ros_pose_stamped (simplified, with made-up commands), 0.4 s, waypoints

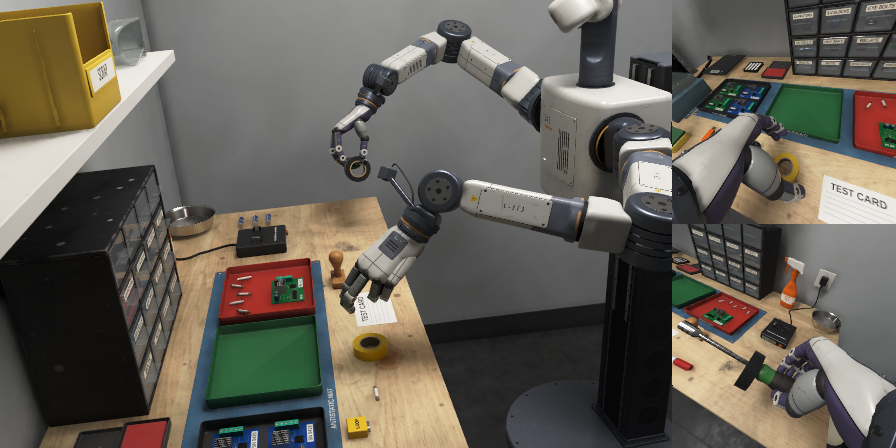R 569 -210 166, 0 40 -92, 100 4 2, 24, tips 15 26 124, 21 65 126, 4 67 125, -13 67 121, -27 62 109. L 646 358 113, 19 -38 -91, -83 -56 6, 78, tips 15 0 125, 24 -93 126, 6 -94 126, -10 -41 66, -21 -39 60. Base. Camera 798 1356 684, -10 -91 -40, -98 15 -9
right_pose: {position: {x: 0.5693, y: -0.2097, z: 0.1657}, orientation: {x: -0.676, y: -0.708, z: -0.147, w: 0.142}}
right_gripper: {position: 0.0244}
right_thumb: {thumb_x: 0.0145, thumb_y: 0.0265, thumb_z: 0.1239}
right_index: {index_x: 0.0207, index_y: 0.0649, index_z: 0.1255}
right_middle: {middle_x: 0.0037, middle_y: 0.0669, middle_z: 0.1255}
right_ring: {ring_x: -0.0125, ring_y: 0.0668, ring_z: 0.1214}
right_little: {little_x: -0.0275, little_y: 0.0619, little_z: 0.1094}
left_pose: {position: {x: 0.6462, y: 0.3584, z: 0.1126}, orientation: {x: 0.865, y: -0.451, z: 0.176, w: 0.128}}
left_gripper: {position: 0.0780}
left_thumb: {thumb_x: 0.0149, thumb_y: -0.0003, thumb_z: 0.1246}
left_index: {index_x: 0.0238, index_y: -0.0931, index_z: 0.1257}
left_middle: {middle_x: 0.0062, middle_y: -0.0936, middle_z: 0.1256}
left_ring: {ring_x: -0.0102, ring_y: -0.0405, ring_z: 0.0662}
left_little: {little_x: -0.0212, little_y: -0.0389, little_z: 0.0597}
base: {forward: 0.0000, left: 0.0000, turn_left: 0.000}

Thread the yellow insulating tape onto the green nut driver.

right_pose: {position: {x: 0.5693, y: -0.2099, z: 0.1659}, orientation: {x: -0.676, y: -0.708, z: -0.148, w: 0.143}}
right_gripper: {position: 0.0099}
right_thumb: {thumb_x: 0.0146, thumb_y: 0.0541, thumb_z: 0.1140}
right_index: {index_x: 0.0202, index_y: 0.0490, index_z: 0.1203}
right_middle: {middle_x: 0.0038, middle_y: 0.0572, middle_z: 0.1225}
right_ring: {ring_x: -0.0121, ring_y: 0.0632, ring_z: 0.1208}
right_little: {little_x: -0.0274, little_y: 0.0619, little_z: 0.1094}
left_pose: {position: {x: 0.6511, y: 0.3795, z: 0.0750}, orientation: {x: 0.881, y: -0.447, z: 0.138, w: 0.074}}
left_thumb: {thumb_x: 0.0148, thumb_y: 0.0001, thumb_z: 0.1245}
left_index: {index_x: 0.0238, index_y: -0.0935, index_z: 0.1256}
left_middle: {middle_x: 0.0062, middle_y: -0.0936, middle_z: 0.1257}
left_ring: {ring_x: -0.0103, ring_y: -0.0406, ring_z: 0.0656}
left_little: {little_x: -0.0215, little_y: -0.0389, little_z: 0.0598}
